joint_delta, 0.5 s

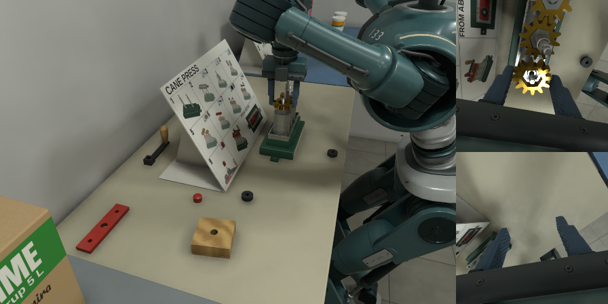R joints 114 73 -89 113 -74 108 -107, 371 -341 253, 1 0 -100, -51 -86 -1, 68. L joints 118 20 -107 119 112 -70 2, 324 20 157, -2 -4 -100, -100 -2 2, 53. Torso joints 339. Base. Camera 157 903 570, 30 -78 -55, -94 -34 -2

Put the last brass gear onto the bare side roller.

L487513497509486522507489 B500500500
